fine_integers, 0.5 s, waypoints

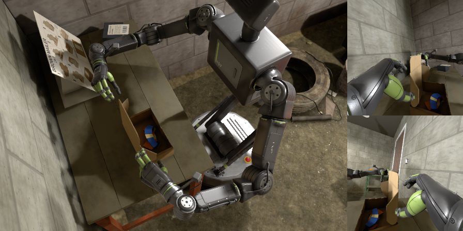R 535 -166 1017, -12 81 -58, 52 55 66, 70, tips 15 4 124, 24 89 125, 6 89 126, -10 40 66, -21 39 59. L 531 157 1013, -13 -81 -57, -52 55 -66, 70, tips 15 -4 125, 24 -89 125, 6 -89 125, -10 -40 66, -21 -39 59. Base. Camera 618 534 1995, -22 -44 -87, -87 49 -2
53519,-16553,101701,-6099,-24424,-12036,6997,1524,429,12443,2399,8930,12542,600,8922,12570,-992,4041,6570,-2134,3933,5921,53097,15686,101341,6001,-24293,12016,7006,1518,-414,12485,2361,-8922,12532,620,-8917,12546,-961,-4046,6631,-2122,-3881,5925,0,0,0

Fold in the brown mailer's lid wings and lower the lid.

55391,-12567,101891,-5339,-25554,-11957,6954,1540,479,12452,2403,8926,12544,594,8882,12525,-997,4041,6534,-2084,3939,5853,54985,11614,101558,5324,-25488,11969,6973,1524,-423,12488,2358,-8941,12531,617,-8936,12548,-964,-4051,6633,-2101,-3875,5926,3,-5,1
